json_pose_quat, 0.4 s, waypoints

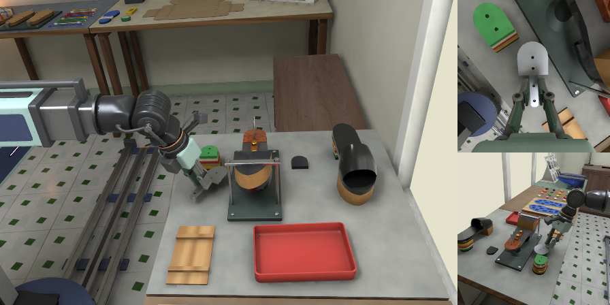R 635 62 804, 29 21 -93, 84 -52 14, 15. Camera 801 -654 1386, -11 81 -57, 99 7 -8
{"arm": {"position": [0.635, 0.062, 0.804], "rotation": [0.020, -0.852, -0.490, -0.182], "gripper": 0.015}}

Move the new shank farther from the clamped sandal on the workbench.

{"arm": {"position": [0.622, 0.052, 0.795], "rotation": [0.056, -0.774, -0.618, -0.122], "gripper": 0.000}}
